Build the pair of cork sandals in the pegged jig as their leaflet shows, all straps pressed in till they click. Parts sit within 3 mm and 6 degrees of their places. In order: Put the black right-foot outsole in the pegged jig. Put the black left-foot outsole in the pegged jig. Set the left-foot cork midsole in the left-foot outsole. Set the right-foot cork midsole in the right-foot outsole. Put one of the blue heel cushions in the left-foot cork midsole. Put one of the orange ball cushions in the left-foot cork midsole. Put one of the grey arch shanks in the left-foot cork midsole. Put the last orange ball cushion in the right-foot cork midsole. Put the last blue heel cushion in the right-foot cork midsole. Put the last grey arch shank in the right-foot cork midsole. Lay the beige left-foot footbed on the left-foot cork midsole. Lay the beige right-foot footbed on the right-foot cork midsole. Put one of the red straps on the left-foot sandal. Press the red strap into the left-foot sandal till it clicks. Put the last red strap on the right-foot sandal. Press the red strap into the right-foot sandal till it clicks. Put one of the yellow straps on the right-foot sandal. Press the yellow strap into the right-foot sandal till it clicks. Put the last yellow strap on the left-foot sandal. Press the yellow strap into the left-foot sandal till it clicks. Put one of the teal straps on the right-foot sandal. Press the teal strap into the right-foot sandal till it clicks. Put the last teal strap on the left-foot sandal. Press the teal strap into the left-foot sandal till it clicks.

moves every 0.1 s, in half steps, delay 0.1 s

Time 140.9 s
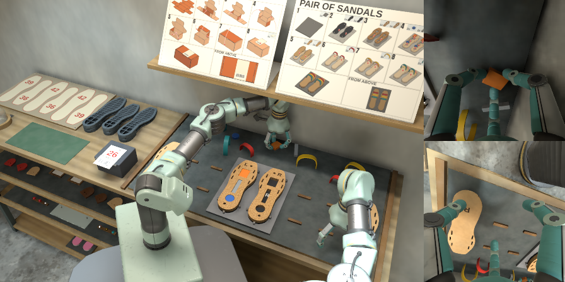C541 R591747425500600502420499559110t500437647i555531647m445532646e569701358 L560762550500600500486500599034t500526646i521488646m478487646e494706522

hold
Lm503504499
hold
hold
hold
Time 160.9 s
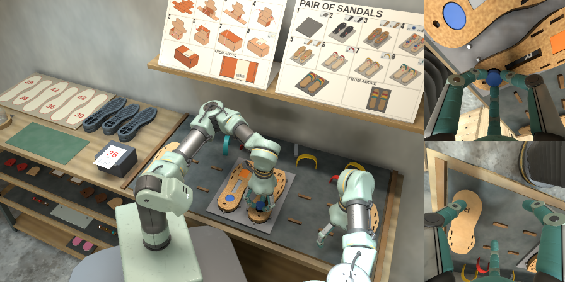C541 R591747425500600502420499559110t500437647i555531647m445532646e569701358 L535753463500600500543500590026t500521646i519489646m482490646e496702520

L499502497492500493500
L499506497483500488500
L499510497483500488500
L498510499
L498506499
L497502501502500501500
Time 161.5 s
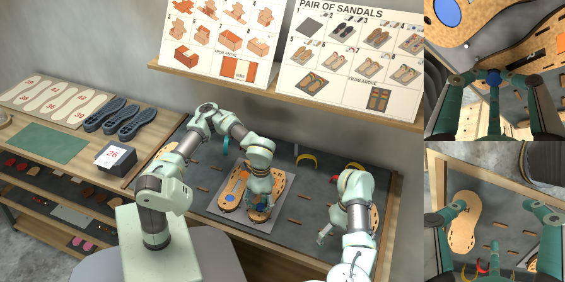C541 R591747425501600502420499559110t500437647i555531647m445532646e569701358 L535754463506599492543505590026t500521646i519489646m482490646e492706524

L498502499511500506500
L499504496519500513500
L502504494519500513500
L502502494
hold
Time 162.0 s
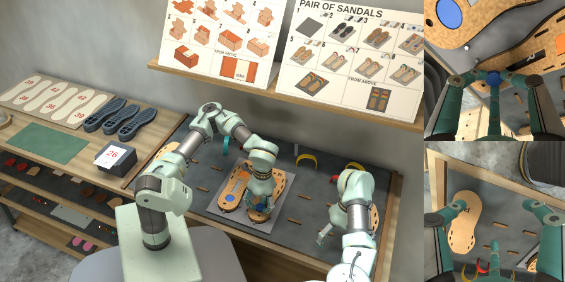C541 R591747425500600502420499559110t500437647i555531647m445532646e569701358 L535755463501600499543501590026t500521646i519489646m481490646e496704521

hold
hold
Lt500498499i497502499m502502499
Lt500501500i500501500m500501500
Lt500502500i501499500m499499500
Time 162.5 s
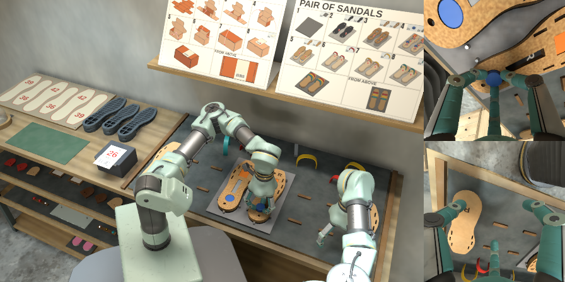C541 R591747425500600502420499559110t500437647i555531647m445532646e569701358 L536755463500600501543499590026t500521646i519489646m482490646e497703520

Lt500503500i503498500m498498500
Lt500503500i504498500m497498500
hold
Lm497498501
Lt500502500i503498501m497498501
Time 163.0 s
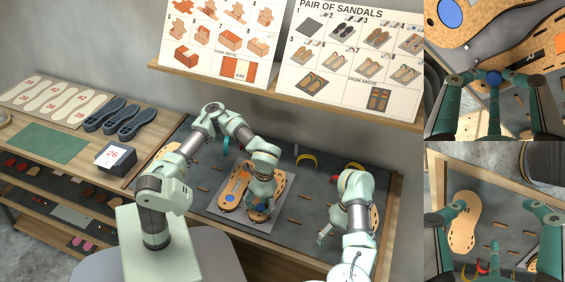C541 R591747425500600502420499559110t500437647i555531647m445532646e569701358 L536755463500600501543499590031t500524646i521488646m480489645e497703520

Lm496498501
hold
L499498497i503498501
L499490497m496498501
L499482497t500499500i503499501
L499476497i501500501m498499501
L497476497t500500501i499501500m501500500
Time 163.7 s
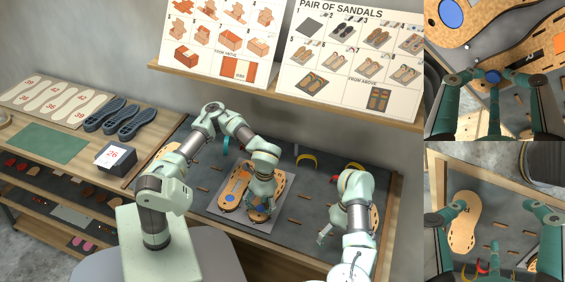C541 R591747425500600502420499559110t500437647i555531647m445532646e569701358 L536754463500600501543499590038t500526646i524486646m476487646e497703520

Lt500501501m501500500
hold
Lt500501500
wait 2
L498498499t500495500i496502500m504502500
hold
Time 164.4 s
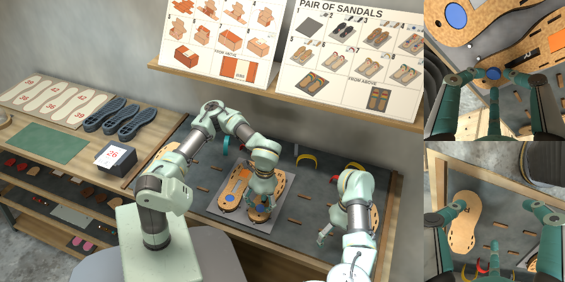C541 R591747425500600502420499559110t500437647i555531647m445532646e569701358 L535752463500600501543499590038t500527647i523486647m476486646e497701520

L499498502t500495500i496502500m504502500
L499498502t500495500i496503500m504502500
L499498502t500495500i496503500m504502500
Lt500495500i496503500m504502500
L497498501498500499500t500495500i496502500m504503500
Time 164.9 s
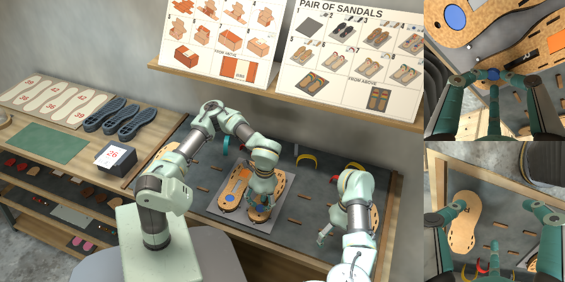C541 R591747425500600502420499559110t500437647i555531647m445532646e569701358 L536752464500600501543499590024t500519647i518490647m482489647e496701520

Lt500495500i495502500m504503500
L497498501t500495500i495502500m504503500
L497498501t500495500i495503500m504502500
L498502499t500495500i495503500m505502500
L498508499t500495500i495503500m505502500
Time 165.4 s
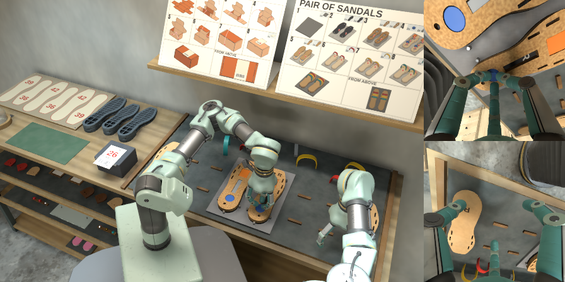C541 R591747425500600502420499559110t500437647i555531647m445532646e569701358 L535752464500600500543500590010t500511647i512493647m487493647e495702521

L499514497t500495500i495503500m505503500
L499516497t500496500i495503500m505503500
L501522498t500497500m505503500
L503526499t500496498i496502498m504503498
L501526498t500491495i490505494m509506494
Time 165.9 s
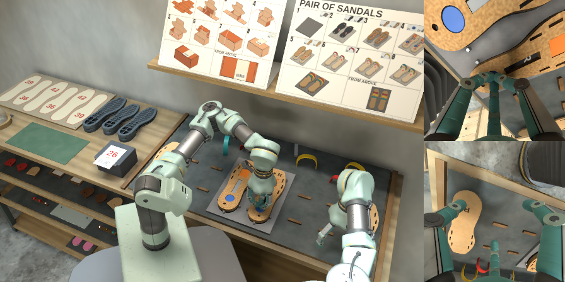C541 R590747425501600502420499559110t500437647i555531647m445532646e569701358 L535754464500600500543500590000t500507648i507497648m493495648e495703521

L499528497t500487493i485508490m513508491
L499528497t500486493i485508491m514508491
L499528497t500486493
L499528497
hold
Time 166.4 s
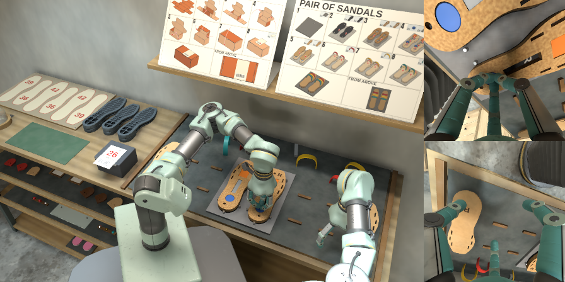C541 R590747425501600502420499559110t500437647i555531647m445532646e569701358 L536755464501600500543499590000t500507647i506497646m495496646e495704521

hold
L497518497t500489494i488506493m511507493
L497506497t500498497i497502497m503502497
L497490497t500508499i506496500m493497500
L497470497t500511500i510494501m490495501
L497450497t500511501
L497436497
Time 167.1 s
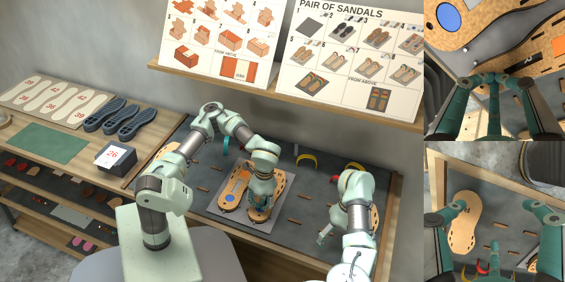C541 R591748425500600502420499559110t500437647i555531647m445532646e569701358 L536755464500600500543500590007t500512646i510495645m490495645e496703521

L497440497t500502500
L499452497m499499500
L499470497
hold
hold
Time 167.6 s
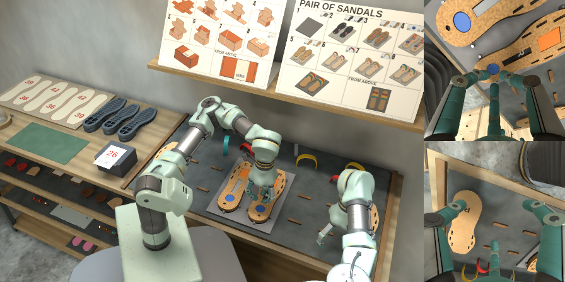C541 R591747425501600502420499559110t500437647i555531647m445532646e569701358 L535744464500600500543500590020t500518647i516491647m485491647e495697520

hold
hold
L495484496497500497500
L490468492494500494500
L485450487489500490500
L480442483485500489500
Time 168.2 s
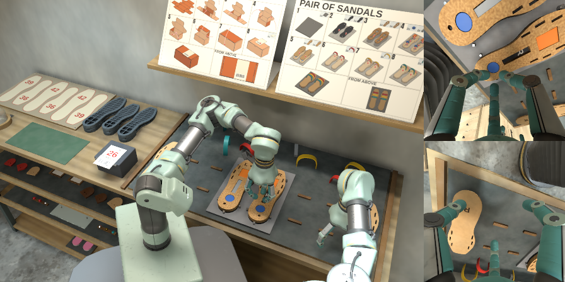C541 R591747425500600502420499559110t500437647i555531647m445532646e569701358 L535742464501600498543501590020t500518647i516491647m485491647e494696520

L480442483483500488500
L480446483483500488500
L484456486486500491500
L487466487489500494500
L492478493
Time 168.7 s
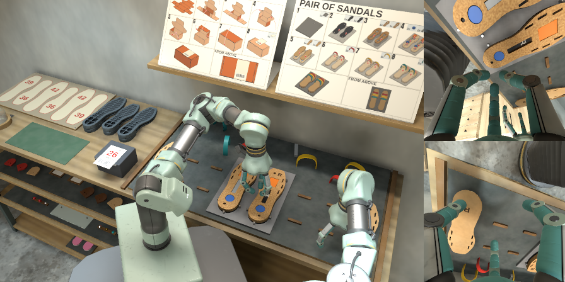C541 R591747425500600502420499559110t500437647i555531647m445532646e569701358 L532731461509599487543507590020t500518647i516491647m485491647e489695523

hold
hold
hold
hold
B500499504
B500499510
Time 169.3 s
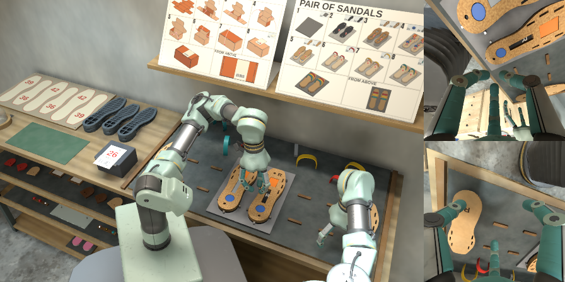C541 R591747425500600502420499559110t500437647i555531647m445532646e569701358 L531728460510598485543509590020t500518647i516491647m485491647e488694523

B500498519
B501497527
L499498497 B501495535
B501494542
B501493549
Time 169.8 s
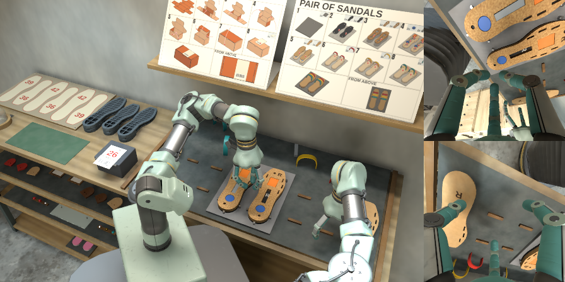C541 R588747435500600502415499552110t500437647i555531647m445532646e571701365 L525729465511598486536509593020t500518647i516491647m485491647e479694524

B501492556
B501492563
B502491569
B502491574
B502490578
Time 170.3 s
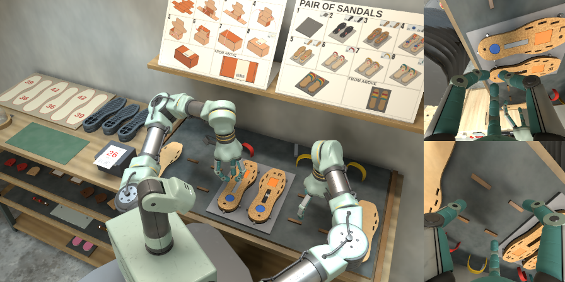C541 R577747458500600502406499533110t500437647i555531647m445532646e575701385 L510728474514598488515509598020t500518647i516491647m485491647e453694522

B502489582
B503488585
B502488588
B502489590
B502488591
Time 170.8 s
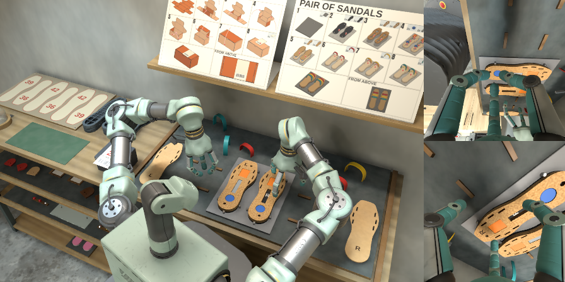C541 R555747485499600502400499505110t500437647i555531647m445532646e574701414 L486729481517598493486509599020t500518647i516491647m485491647e419694511

B503488591
B503488591
B503489590
B502488588
B502489585
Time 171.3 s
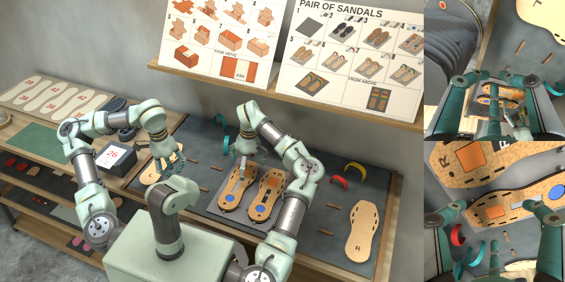C541 R522747507499600501404499473110t500437647i555531647m445532646e563701445 L458729481518598499456509589020t500518647i516491647m485491647e385694489

B502489582
B502490578
B502490574
B502491569
B502492563
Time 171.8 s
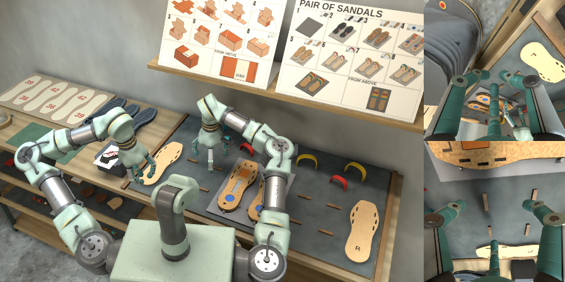C541 R490747516499600501415499448110t500437647i555531647m445532646e546701468 L436728473518598504434509574020t500518647i516491647m485491647e363694460

B501493556
B501493549
B501494542
B501495535
B500497527
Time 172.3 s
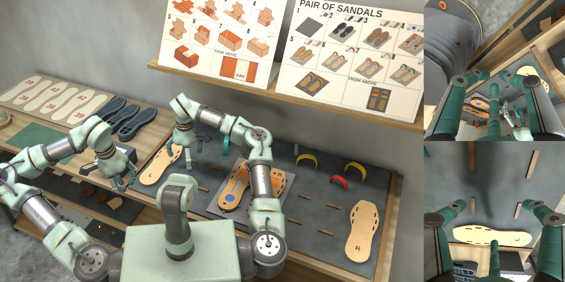C541 R469747517498600501425499434110t500437647i555531647m445532646e531701481 L422728466517598507421509561020t500518647i516491647m485491647e352694438

B500498519
B500499511
hold
hold
hold
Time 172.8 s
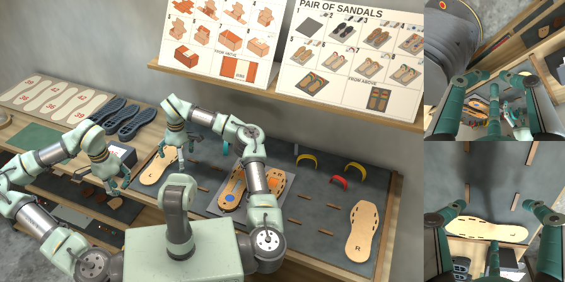C541 R463747516498600501429499430110t500437647i555531647m445532646e525701484 L419729463517598508418509557020t500518647i516491647m485491647e350694431

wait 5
R501496498
hold
hold
R501498496
hold
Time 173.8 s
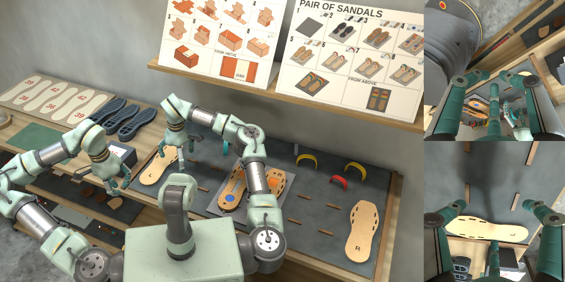C541 R463747516498600501428499430110t500437647i555531647m445532646e525701484 L419729463517598508419509557020t500518647i516491647m485491647e350694431

hold
hold
R521498501501504503500t500508500i493496500m508495500
R541500503504510506500t500512500i490494500m511493500
R568500506507518511500i490494500m511494500
R586502508508524513500t500507500i490494500m511494500
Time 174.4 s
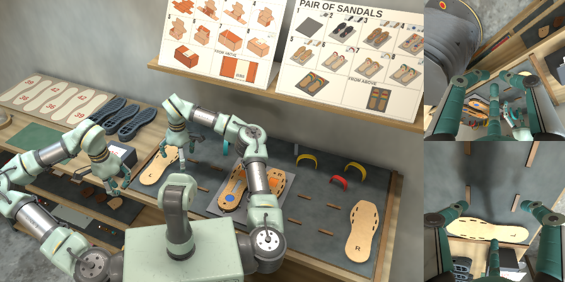C541 R465747516497600502427499431098t500443647i550529647m451528646e528701484 L419729463517598508419509557020t500518647i516491647m485491647e350694431

R606502510509528518500i490494500m511494500
R623504512508532520500t500503500i490494500m510494500
R642504516509536524500t500505500i490494500m510494500
R655504516508540526500t500511500i489494500m510494500
R663504517508542528500t500512500i489494500m510494500
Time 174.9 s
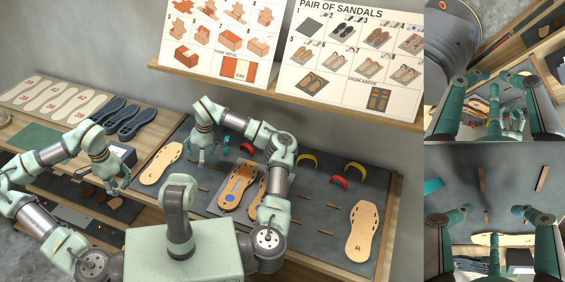C541 R486748519486599510415493447070t500451647i536520647m466520646e554709482 L419728463517598508419509557020t500518647i516491647m485491647e350694431

R663506517506544527500t500512500i489494500m510494500
R662508521501542528500t500513500i490494500m509495500
R661510524497542527500t500513500i495497500m504498500
R659510528491540520500
R659510535485540512500t500504498i494497498m506496498
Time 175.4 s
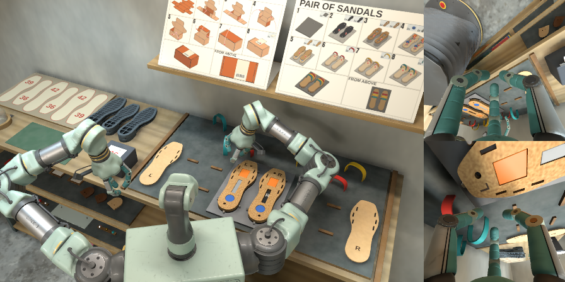C541 R519750524471594519406476475036t500471647i521512647m479512647e585719468 L419728463517598508419509557020t500518647i516491647m485491647e350694431

R656512538478536501500t500504500i498499500m502499500
R653514541476534490500t500503499i496498499m503498499
R644514542478532478500t500506498i494497497m505497497
R638512542483528469500t500501500i501501500m499500500
R623510541486524466500m498501501
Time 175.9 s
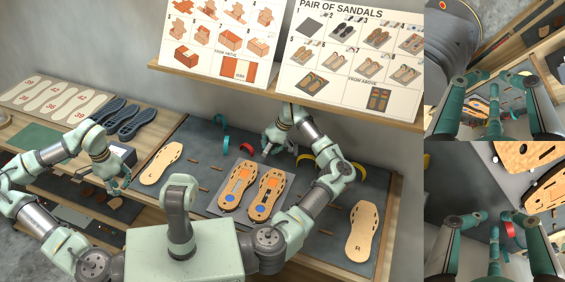C541 R552753532475596514404474504025t500478646i517510646m482510645e593717461 L419728463516598508419509557020t500518647i516491647m485491647e350694431

R610508543487518468500i504502502
R589506543491514472500
R571506539491510476500
R551508532494506481500
R535510522496504486500
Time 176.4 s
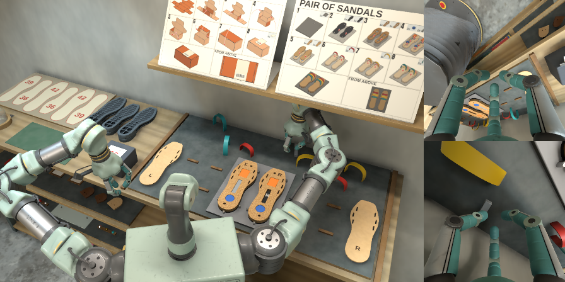C541 R575756540496600506402495518028t500478646i519511646m481511646e585710467 L419728463516598508419509557020t500518647i516491647m485491647e350694431

R519508513
hold
hold
hold
hold
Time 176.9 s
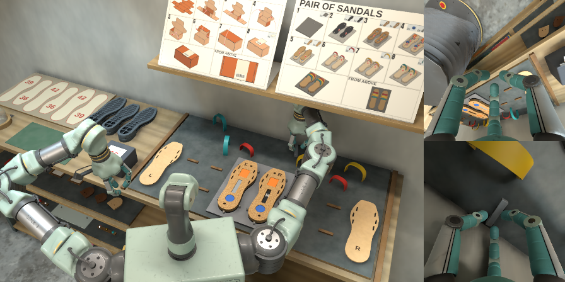C541 R580758544502600505402501520028t500478646i519511646m481511646e579709471 L419728463516598508419509557020t500518647i516491647m485491647e350694431

hold
hold
R495498496
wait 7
R496502492
R494508487500498500500
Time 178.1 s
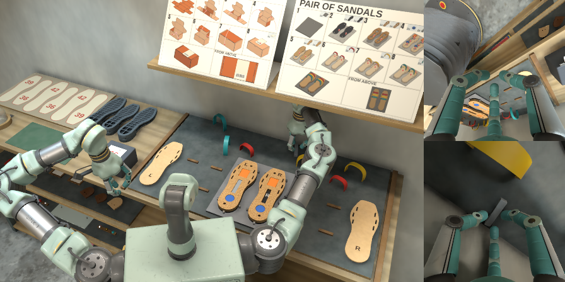C541 R580758544502600505402501520028t500478646i519511646m481511646e580709471 L419728463516598508419509557020t500518647i516491647m485491647e350694431

R494514487
R494516492
hold
R499504497
hold
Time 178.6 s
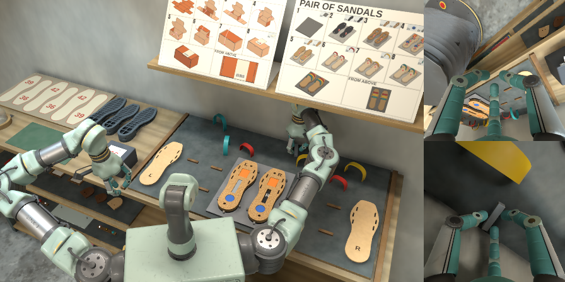C541 R579761542502600505402501519028t500478646i519511646m481511646e582711470 L419728463516598508419509557020t500518647i516491647m485491647e350694431

hold
Rt500508500i493496500m506497500
Rt500501500i498499500m501499500
Rt500504499i494497498m505497498
Rt500500499i500499500m504498500
Rt500500501
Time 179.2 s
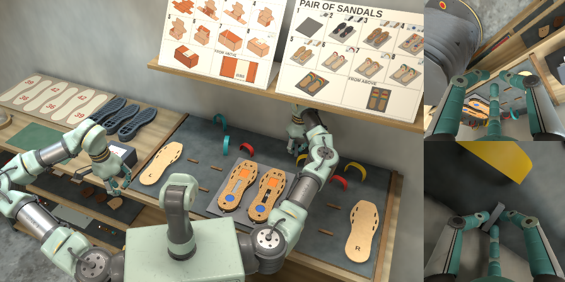C541 R579761542502600505402501519022t500481646i516510646m483510646e582711470 L419728463516598508419509557020t500518647i516491647m485491647e350694431

Rt500499500i501500501
Rm504497500
Rt500502499i499499499m501499499
Rt500505498i495497497m504497497
Rt500506498i494496497m504497497
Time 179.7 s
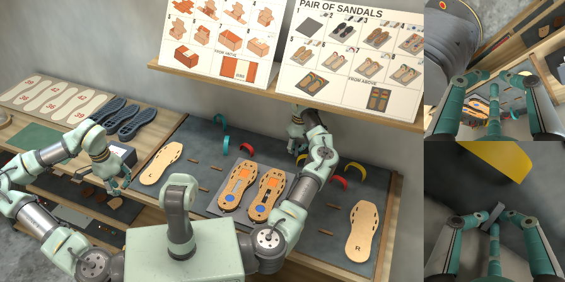C541 R579761543502600505402501519020t500480647i516509647m488508647e582711470 L419728463516598508419509557020t500518647i516491647m485491647e350694431

Ri495497498
hold
Ri499498500
hold
Rm502496499
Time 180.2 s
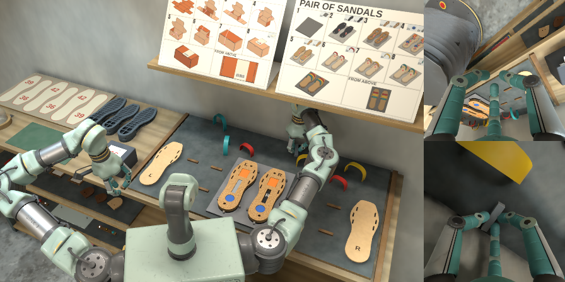C541 R579761543502600505402501519015t500481646i512508645m489508645e582711470 L419728463516598508419509557020t500518647i516491647m485491647e350694431

hold
R499496496
R494488492503500499500
R486480485503502497500
R473472474509502492500
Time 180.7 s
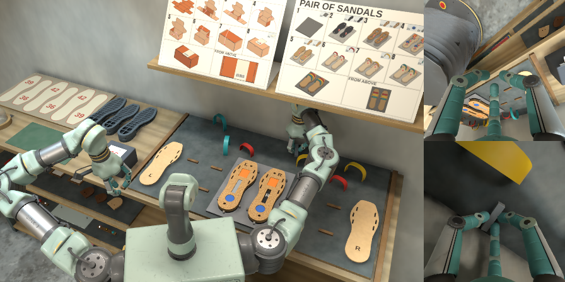C541 R579761542502600505402501519015t500481646i512508646m489507645e582711469 L419728463516598508419509557020t500518647i516491647m485491647e350694431

R458470461515504488500
R445470444520504486500t500505498i500497499m501496499
R437470430525506483500
R429466409524506485500
R425458390523508487500
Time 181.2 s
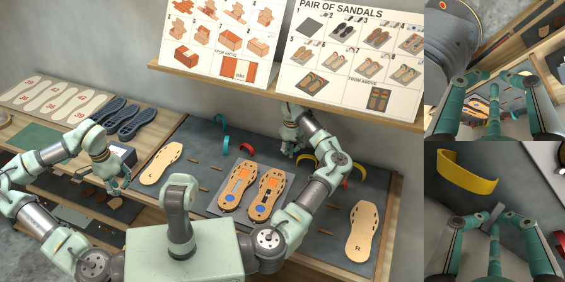C541 R571756535511598515403507522015t500481646i512508645m489507646e592711462 L419728463516598508419509557020t500518647i516491647m485491647e350694431

R423456371515512494500
R426460361503514503500
R429474354490516511500
R433486355482518517500
R437498361477518518500
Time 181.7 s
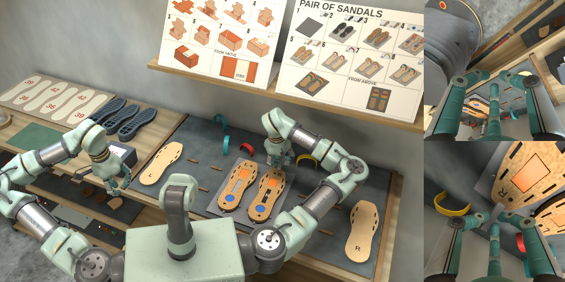C541 R556748510516596523405508531015t500481646i512508645m489507646e599709454 L419728463517598508419509557020t500518647i516491647m485491647e350694431

R443504373477516518500
R452510391480514516500e503516497
R459514408482512515500e506518496
R469516430486508510500i501498500e502520501
R477516448489506507500e499518502
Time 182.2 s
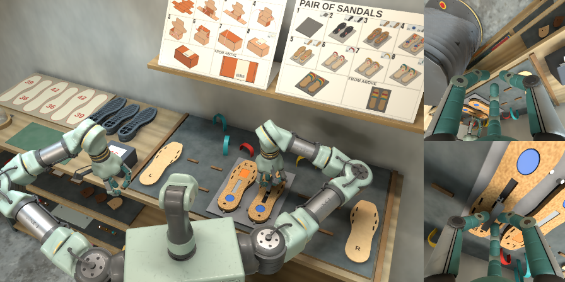C541 R544750484506599509409502541015t500481646i512508645m489507646e601711451 L419728463517598508419509557020t500518647i516491647m485491647e350694431

R485512470
R492506485
R497500495497500501500
R499498497
hold
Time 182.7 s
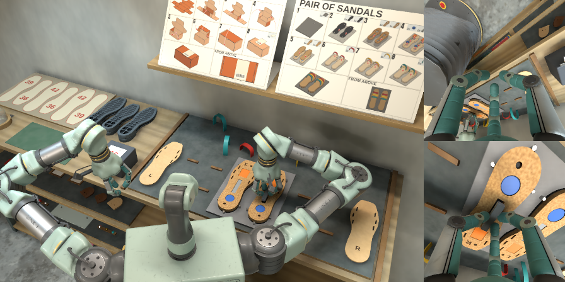C541 R541752478504600504410501544015t500481646i513508646m489507646e601714452 L419729463516598508419509557020t500518647i516491647m485491647e350694431

hold
hold
hold
R501498498
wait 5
R501500498512500508500
R503504497521498513500
R504506495521498513500
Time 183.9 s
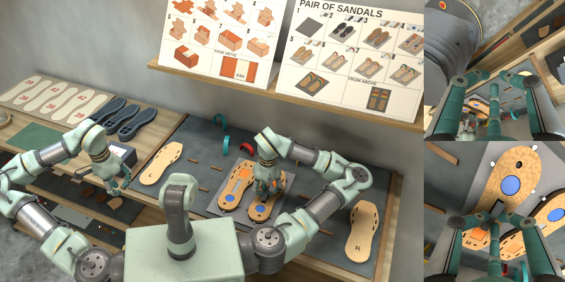C541 R541753478501600506410499543015t500481646i513508646m489507646e602714451 L419728463517598508419509557020t500518647i516491647m485491647e350694431

R504508495
R499504496
R496504494499500502500
R497500497495500503500
R499500497492500504500
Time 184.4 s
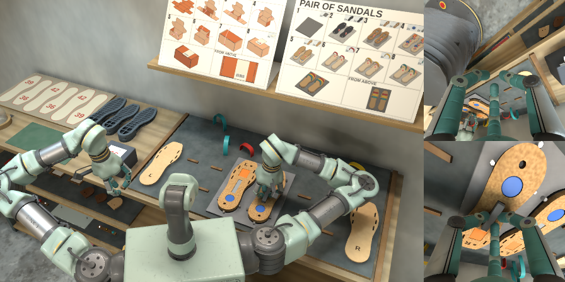C541 R541754477496599513410491542015t500481646i513508646m489507646e606717446 L419728463517598508419509557020t500518647i516491647m485491647e350694431

R503498499492500504500
R503500497494500500500i497498498m502498498
R500500500492500487500
R495502503487500475500
R492502504489500475500
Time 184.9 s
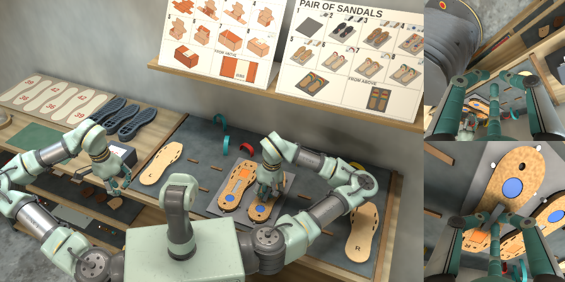C541 R541755477498600507410495543015t500482646i512508645m489508645e605717447 L419728463516598508419509557020t500518647i516491647m485491647e350694431

hold
hold
R501498496501500498500t500504499i499497500m502496499
hold
hold
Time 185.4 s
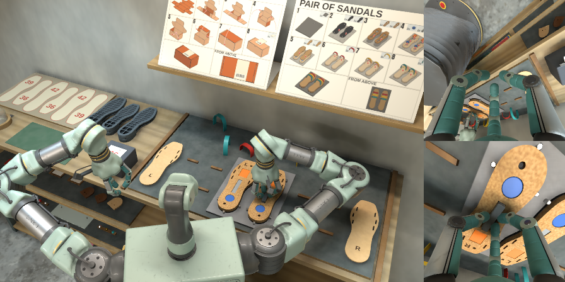C541 R541755478507600504410505543014t500481646i511508645m489508645e600715453 L419728463516598508419509557020t500518647i516491647m485491647e350694431

Rt500502499i500499500m501498499
Rt500500499i500500499m500501500
Rt500499500i502501500m499501500
Rt500498500i503502500m497502500
Rt500496500i504502500m496502500
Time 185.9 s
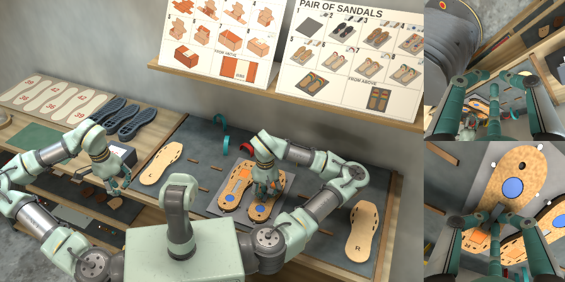C541 R541755477508600504410505543016t500480646i511508645m489509645e600714453 L419728463516598508419509557020t500518647i516491647m485491647e350694431

Rt500494500i507503501m492504500
Ri509504502m493503501
Rt500498500i510504502m494502501
R499498497i510504503m496501501
Rt500501500i510504503
